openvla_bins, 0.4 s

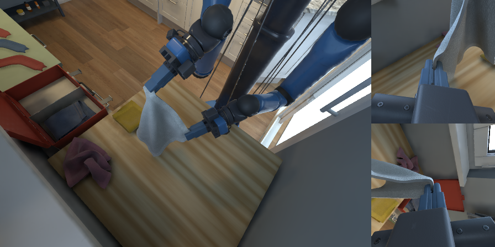R -88 -96 432, -74 66 15, -33 -15 -93, 3. L 9 37 556, -90 44 -1, -30 -60 75, 5. Base. Camera 1483, 12 -46 -88

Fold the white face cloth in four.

124 123 149 130 126 112 8 143 130 119 101 159 119 8 128 128 128
